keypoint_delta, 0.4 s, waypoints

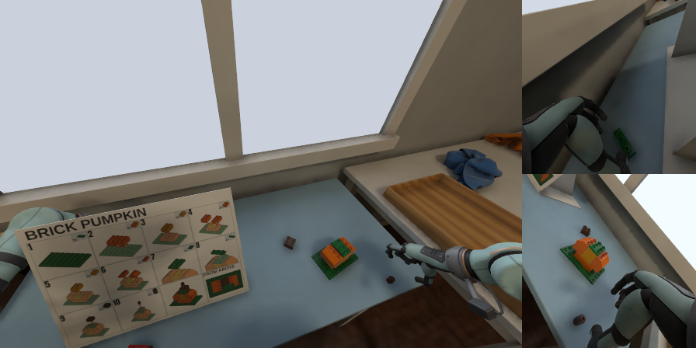R 375 484 192, 0 100 0, -52 0 86, 36, tips 13 6 94, 13 73 95, 5 36 62. L -435 529 307, 26 96 -12, -40 -1 -91, 37, tips 13 -6 94, 13 -73 96, 5 -37 62. Base. Head -1 28. Camera 567, 0 64 77, 100 0 0

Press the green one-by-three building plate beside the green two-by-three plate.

R500500500502500496497500504t500500500i500501500m500500500 L501507504499502510492501504t500500500i500500500m499500500 B500500500
